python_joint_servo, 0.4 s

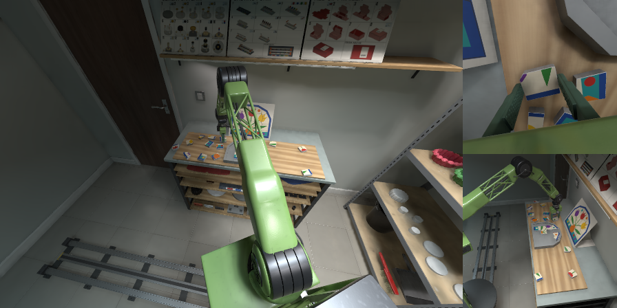R joints 7 61 81 0 38 97, 1000 -117 910, 0 0 -100, -97 24 0, 64. Torso joints 816. Base. Camera 17 167 1740, 67 -24 -70, -34 -94 0
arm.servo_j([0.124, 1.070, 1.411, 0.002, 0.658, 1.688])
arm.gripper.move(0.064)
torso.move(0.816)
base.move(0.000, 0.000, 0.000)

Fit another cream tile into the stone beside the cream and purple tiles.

arm.servo_j([0.130, 0.998, 1.473, 0.001, 0.669, 1.734])
arm.gripper.move(0.052)
